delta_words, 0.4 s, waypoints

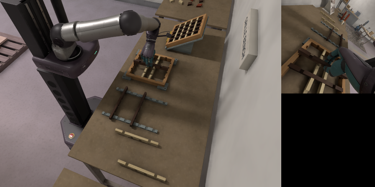R 64 830 847, 6 100 -7, -36 -4 -93, 7, tips 15 34 124, 23 56 125, 6 56 125, -10 40 63, -21 38 55. Base. Camera 1697, 0 80 60, 100 0 0

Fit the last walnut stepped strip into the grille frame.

R down 19 near 1 tipnear 1 tipright 1 close 7t502517494i498491497m500493497r500501501l501500500
